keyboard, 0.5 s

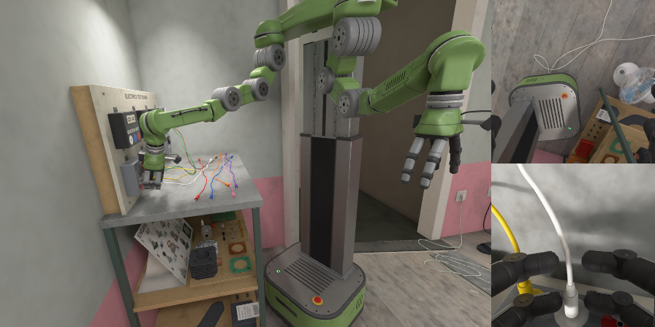R -369 290 785, -28 93 23, 15 28 -95, 16, tips 18 -18 130, 18 14 130, -18 16 130, -18 -17 130. L 422 198 490, 0 100 1, -86 0 -51, 126, tips 18 74 147, 18 -74 147, -18 -74 147, -18 74 147. Base. Camera 1199, -2 28 96, 100 7 0

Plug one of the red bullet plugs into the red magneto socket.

R> d37 r34 q3 l1 z10 thumb 0 1 -1 middle 0 0 -1 ring 0 1 0
